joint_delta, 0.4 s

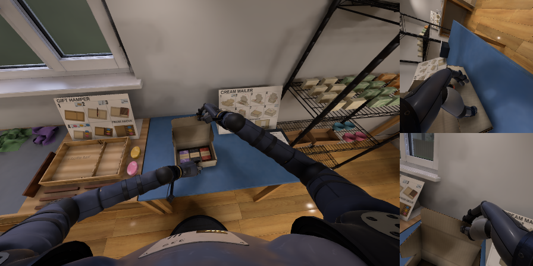R joints 36 34 -49 108 19 -45 61, 591 -46 278, 29 50 -82, 92 8 38, 0, tips 17 41 124, 23 54 125, 9 52 126, -10 40 58, -21 40 53. L joints 28 34 -77 101 18 -32 -22, 424 19 43, 53 0 -85, 0 100 0, 63, tips 15 -8 124, 24 -85 125, 6 -86 125, -10 -40 66, -21 -39 59. Torso joints 809. Base. Head -5 52. Camera 126 -6 754, 61 -5 -79, -9 -100 0

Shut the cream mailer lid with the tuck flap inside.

R247418641508106780536500t501525489i498489495m497487493r500501499l500500499 L500501500500500501500500t500500500r500500500l500500500
